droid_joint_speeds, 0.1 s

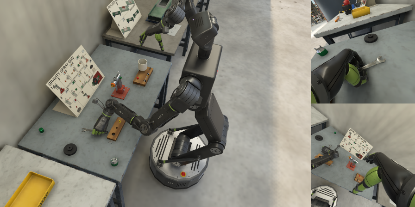R joints 143 13 -80 107 109 -98 97, 294 35 1298, 0 0 -100, 100 0 0, 96, tips 15 -12 123, 21 106 124, 4 106 125, -13 107 122, -28 104 102. L joints 29 17 -32 68 -20 -90 127, 559 332 761, 40 14 -91, 12 -99 -10, 9, tips 18 -30 106, 18 -64 108, 7 -44 74, -10 -41 64, -21 -39 58. Torso joints 456. Base. Camera 0 1000 2042, 16 -62 -77, -95 -31 6

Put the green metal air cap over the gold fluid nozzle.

[0.00, 0.00, 0.00, 0.00, 0.00, 0.00, 0.00, 0.00, 0.000, 0.000, 0.000, 0.000, 0.000, 0.000, 0.000, 0.000, 0.000, 0.000, 0.000, 0.000, 0.000, 0.000, 0.000, 0.00, 0.03, 0.03, 0.15, 0.01, -0.11, -0.08, 0.91, 0.000, 0.000, 0.000, 0.000, 0.000, 0.000, 0.000, 0.000, 0.000, 0.000, 0.011, 0.002, 0.000, 0.000, 0.000, 0.000, 0.000, 0.000, 0.00]
